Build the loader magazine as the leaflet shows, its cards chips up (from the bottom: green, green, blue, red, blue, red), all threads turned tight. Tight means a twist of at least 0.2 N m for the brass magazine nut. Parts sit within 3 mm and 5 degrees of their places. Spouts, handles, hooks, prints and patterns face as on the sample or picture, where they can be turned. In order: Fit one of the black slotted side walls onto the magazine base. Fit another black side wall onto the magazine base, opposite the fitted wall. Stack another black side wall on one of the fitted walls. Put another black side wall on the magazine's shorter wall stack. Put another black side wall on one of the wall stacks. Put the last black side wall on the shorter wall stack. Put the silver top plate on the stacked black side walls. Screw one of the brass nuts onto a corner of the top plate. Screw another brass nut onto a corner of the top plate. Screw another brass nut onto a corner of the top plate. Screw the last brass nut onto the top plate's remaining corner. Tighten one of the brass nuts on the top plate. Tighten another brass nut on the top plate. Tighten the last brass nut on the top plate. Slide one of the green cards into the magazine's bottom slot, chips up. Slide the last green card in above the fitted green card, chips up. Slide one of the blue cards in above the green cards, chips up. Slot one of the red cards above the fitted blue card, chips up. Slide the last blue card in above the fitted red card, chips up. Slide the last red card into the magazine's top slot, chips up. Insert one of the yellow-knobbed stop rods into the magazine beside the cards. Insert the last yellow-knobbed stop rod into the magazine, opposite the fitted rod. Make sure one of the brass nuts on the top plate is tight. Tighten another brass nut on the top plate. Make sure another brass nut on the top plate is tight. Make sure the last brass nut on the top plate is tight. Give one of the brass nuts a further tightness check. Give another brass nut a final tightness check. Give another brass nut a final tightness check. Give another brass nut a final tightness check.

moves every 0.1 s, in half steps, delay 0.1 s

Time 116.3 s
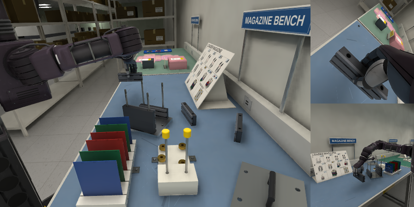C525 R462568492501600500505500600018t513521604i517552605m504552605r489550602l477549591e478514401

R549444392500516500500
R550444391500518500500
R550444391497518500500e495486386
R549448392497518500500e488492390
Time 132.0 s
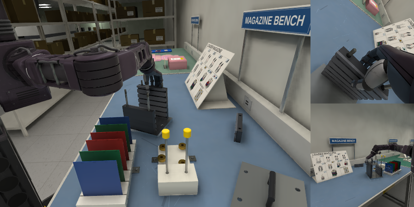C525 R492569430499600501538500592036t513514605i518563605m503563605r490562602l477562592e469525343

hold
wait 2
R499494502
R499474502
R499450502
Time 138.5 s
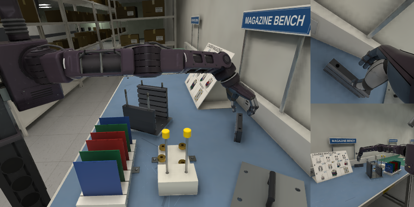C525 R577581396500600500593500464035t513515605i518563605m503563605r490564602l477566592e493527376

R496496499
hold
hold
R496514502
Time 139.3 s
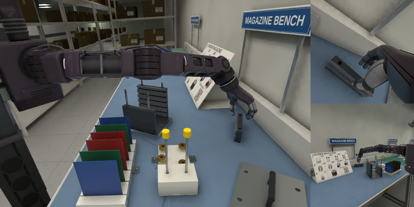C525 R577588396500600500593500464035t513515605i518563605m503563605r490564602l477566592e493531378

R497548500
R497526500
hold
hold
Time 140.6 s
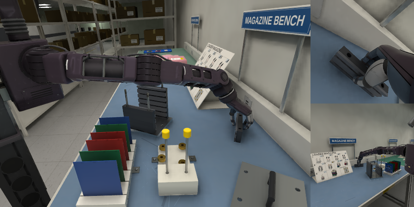C525 R577596396500600500593500464020t513521605i518555606m503554605r490554602l477557592e493535380

Rt501511498i500496499
Rm500502500r500499500
Rt500508498m500499500
Rr500498499
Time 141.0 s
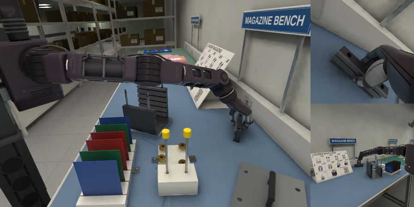C525 R577596396500600500593500464018t513523604i518555606m503555605r490552603l477551592e493535380

hold
hold
R497480500r500499500
R497460500
R496438499
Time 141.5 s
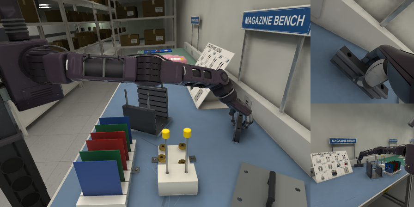C525 R577595396500600500593500464018t513523604i518554606m503554605r489552602l477551592e493533379

R494428498
R494430500
R497444500
R496466502
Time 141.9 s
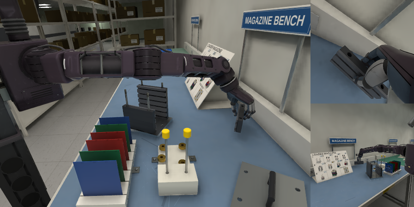C525 R577583395500600500593500463018t513523604i518555606m503554605r489552603l477551592e493527376

hold
hold
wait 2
R497492500
R497484500t499507499r500497499e499486502
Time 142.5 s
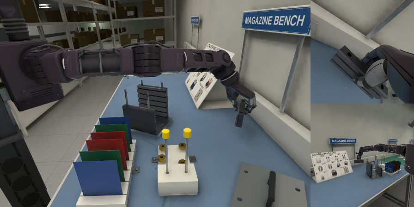C525 R577580396500600500593500464018t513523604i518555606m503554605r489552603l477551592e493526376

R497474500
R494464500e500466500
R494454500e501460498
R497444500e500450500
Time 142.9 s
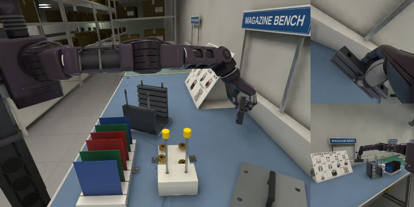C525 R577576396500600500593500464018t513523605i518554606m503554605r489552602l477551592e493521376

R497444500e500450500
R497444500e500448500
R496444499e500446500
R496446499e500450500
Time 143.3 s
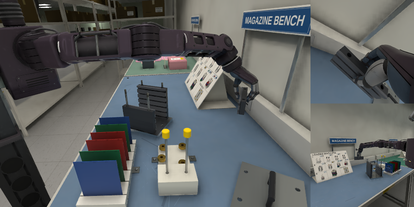C525 R577565396500600500593500464018t513523605i518554606m503554605r489552602l477551592e493511376

R496454499e500458500
R496458502e500462500
R496456502e500458500
R497448500e500452500
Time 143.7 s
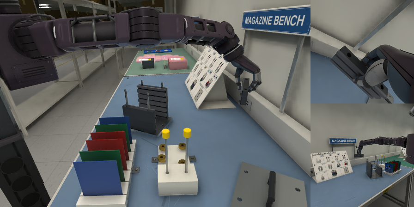C525 R577557396500600500593500464018t513523605i518554606m503554605r489552602l477551592e493503376

R496444499e500448500
R496444499e500448500
R494446500e500448500
R496446502e500450500
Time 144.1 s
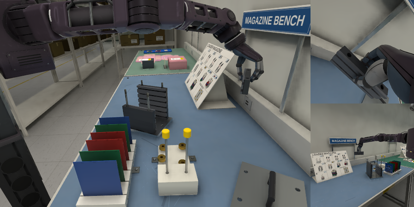C525 R577547395500600500593500464018t513523605i518554606m503554605r489552602l477551592e493493376

R497446500e500450500
R497442500e500448500
R497444500e500448500
R494444500e500448500
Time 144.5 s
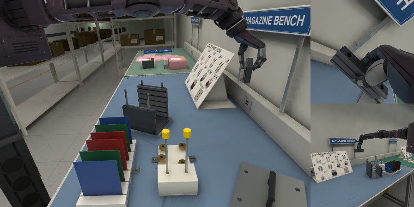C525 R577537396500600500593500464018t513523605i518554606m503554605r489552602l477551592e493483376

R494444500e500448500
R496444499e500448500
R497444500e500448500
R497446500e500450500
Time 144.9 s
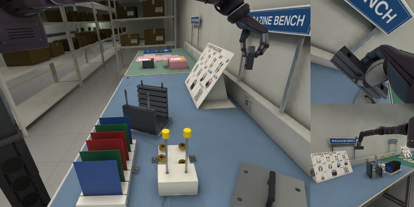C525 R577527395500600500593500464018t513523605i518554606m503554605r489552602l477551592e493473376

R496446502t498507498i499495498e500448500
R494450500e500450500
R494458500e500454503
R496466499e500466503
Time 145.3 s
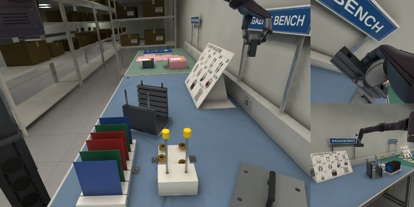C525 R577518396500600500593500464018t512522605i517554605m503554605r489552602l477551592e493463376

R496478499e500478503
Re502494501
hold
hold
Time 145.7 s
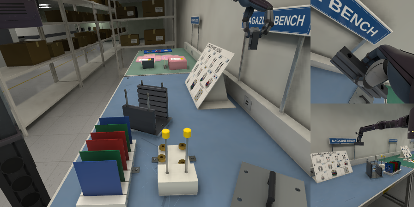C525 R577515396500600500593500464018t512522605i517554605m503554605r489552602l477551592e493461376

hold
hold
hold
B501505497
B504513491
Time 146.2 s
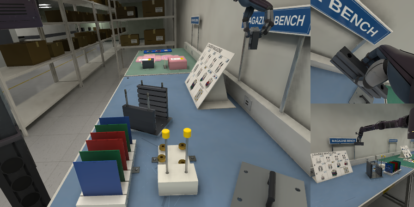C525 R577515395500600500593500464018t512522605i517554605m503554605r489552602l477551592e492461376

B508523484
B511531478
Rt500508498i500497499m500501500 B513540473
B516547468
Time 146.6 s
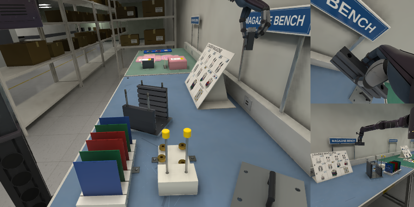C525 R572515395500600500591500459018t512522605i517554605m503554605r489552602l477551592e485460380

Rm500499499 B518553463
B521559458
B522563455
B524567453
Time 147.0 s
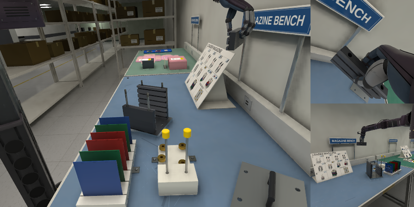C525 R560515395500600500586500449018t512523604i517554605m503554604r489552602l477551592e472461390

B525569451
B526570451
B526571450
B524568452
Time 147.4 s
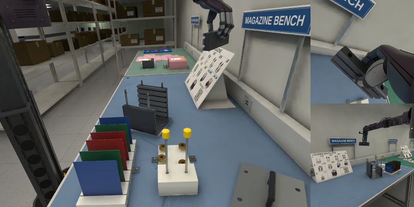C525 R545514397500600500578500438018t512523604i517554605m503554604r489552602l477551592e458461405

B523565454
B522561457
B521558459
B519553463
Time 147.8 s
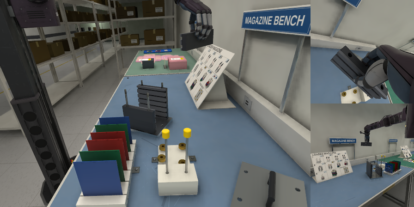C525 R532515401500600500570500428018t512523604i517554605m503554604r489552602l477551592e447461420

B516546468
R497496503 B512537474
B510529479
B507521485
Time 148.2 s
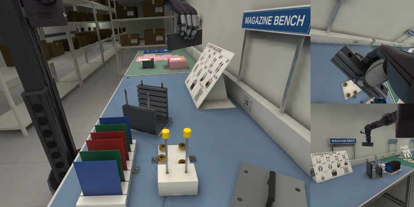C525 R524514405500600500563500423018t512523604i517554605m503554604r489552602l477551592e441461429

B504512492
hold
hold
hold
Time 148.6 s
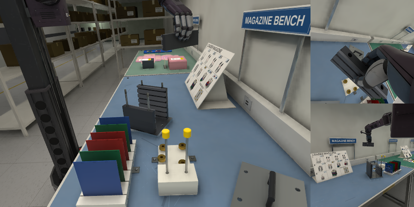C525 R522515406500600500562500421018t512523604i517554605m503554604r489552602l477551592e440461431

hold
hold
hold
hold
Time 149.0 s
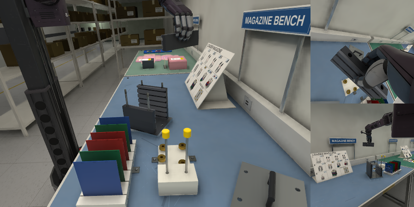C525 R522515405500600500562500421018t512523604i517554605m503554604r489552602l477551592e440461431

hold
hold
R480508502500512500500
R460522501500526500500
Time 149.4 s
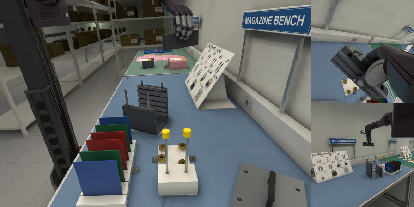C525 R522515405500600500561500421018t512523604i517554605m503554604r489552602l477551592e440461431

R433544499500546500500
R414556496500558500500
R402566496500568500500
R399570496500572500500
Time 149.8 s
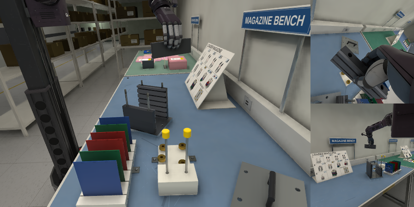C525 R510524405500600500535500406018t512523604i517554605m503554604r489552602l477551592e434462425

R396572496500574500500
R399570496500572500500
R402568496502568501500m500500501e492516491
R412564496502562501500e497510497
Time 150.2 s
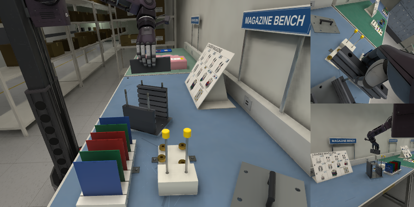C525 R492537403501600500489500401018t512523604i517554605m503554604r489552602l477551592e431466421

R434556497500546503500e503508505
R460544501499528502500t500507498m500499499
R483526501500512500500
hold
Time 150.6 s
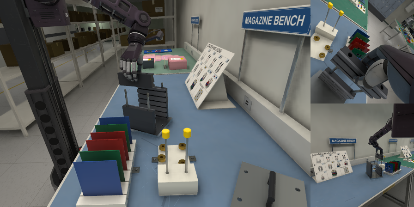C525 R481548403500600499463500407018t512523604i517554605m503554605r489552602l477551592e432468422

hold
hold
R496498502502500501500
R497504500503500503500
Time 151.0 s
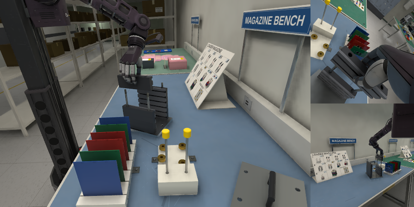C525 R480548403500600500462500407018t512523604i517554605m503554605r489552602l477551592e432468422

R497508500505500504500
R500510500505500504500
R499510502
R499510502
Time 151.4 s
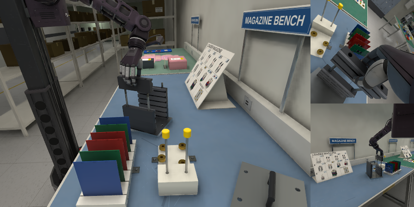C525 R481551402498600503462502408018t512523604i517554605m503554605r489552602l477551592e433470423

R497512503
R497510503
R496512502
hold
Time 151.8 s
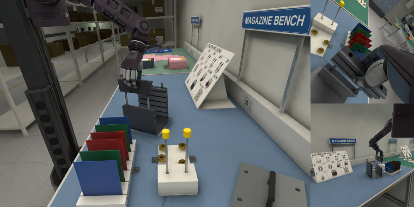C525 R481553402498600503462502408018t512523604i517554605m503554605r489552602l477551592e433471424

hold
hold
R497520503
R497544503
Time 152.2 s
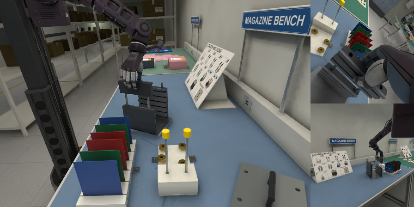C525 R480555402498600503462502408018t513523604i517554605m503554605r489552602l477551592e434472424

R497562503
R497564500
R496552502t499507499i500497500
R496536502
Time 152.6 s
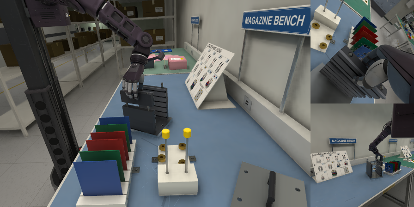C525 R481567402498600503462502408019t513523604i517554605m503554604r489551602l477551592e437480430

R496516502
hold
Rt498507498
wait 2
R496500502t499504499i500498499r500499500
Rt501500500i500501500r500500501
Rt500498500i500503500m500502500r500502500l500502500
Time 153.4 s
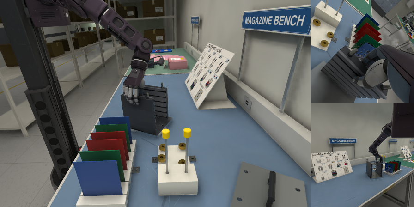C525 R481569402498600503462502408019t513522605i517555605m503554604r489551603l477551592e437482431

Rt500496500i500505500m500505500r500505500l500505500
Rt499494500i500507500m500506500r500508499l500509500
Rt500496500i500505500m500505501r500509500l500511500
Rt500498500m500503501
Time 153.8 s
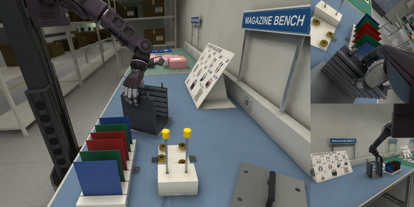C525 R480569402498600503462502408031t513517605i517561605m503560605r489559602l477560592e437482431

hold
Rm500501500
Rt500501500
R499486502
R499466502
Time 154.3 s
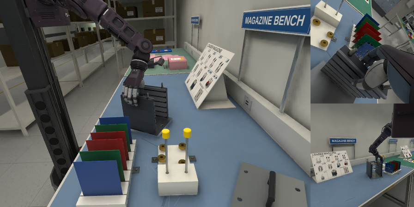C525 R480569402498600503462502408032t513517605i517562605m503561605r489562602l477564592e437482431

R499442502
R497422503
R496416502
R496428502
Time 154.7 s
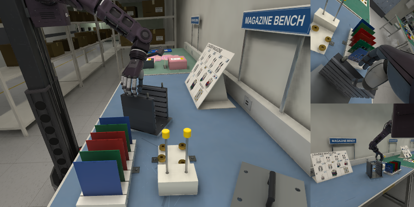C525 R480556402498600503462502407031t513517605i517562605m503561605r489562602l477564592e434473425

R499450502
R499474502
hold
hold
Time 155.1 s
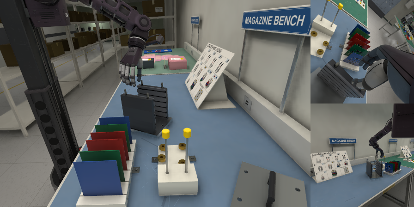C525 R480550402498600503462502408031t513517605i517562605m503561605r489562602l477564592e432469422

hold
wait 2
B500497501
B500493502
B499487503
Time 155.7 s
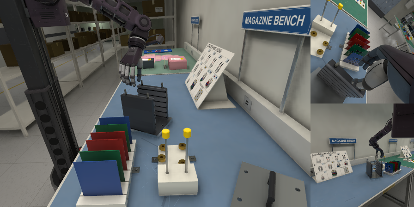C525 R481549402498600503462502407031t513517605i517562605m503561605r489562602l477564592e432469421

B499481505
B499475506
B499471507
B499467508
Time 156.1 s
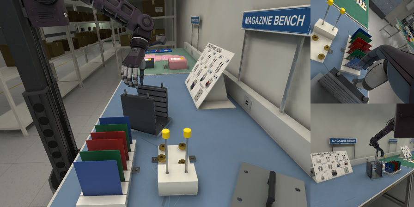C525 R484550394498600503464502407031t513517605i517562605m503561605r489562602l477564592e436470414

B499461510
B499456511
B499453512
B499450513
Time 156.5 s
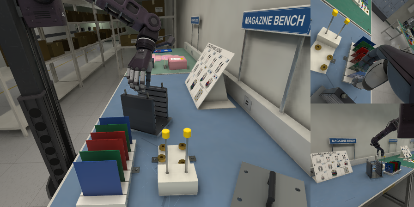C525 R492550382498600503466502406031t513517605i517562605m503561605r489562602l477564592e442470400

B499447514
B498443514
B498441515
B498439515
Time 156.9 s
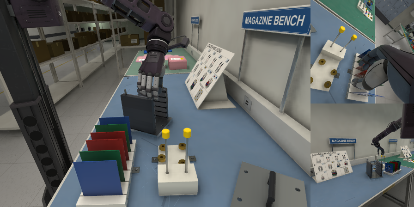C525 R502550366498600503470502405031t513517605i517562605m503561605r489562602l477564592e452469381

B499438516
B499438516
B499437516
B498436516
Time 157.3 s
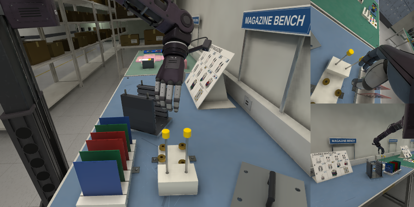C525 R514550348498600503475502403031t513517605i517562605m503561605r489562602l477564592e464469361

B498438516
B498440515
B499441515
B499443514
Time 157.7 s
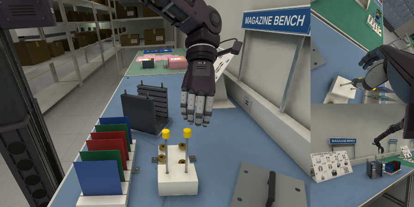C525 R527550330498600503479502402031t513517605i517562605m503561605r489562602l477564592e476469341

B499446514
B498448513
B499452512
B499456511
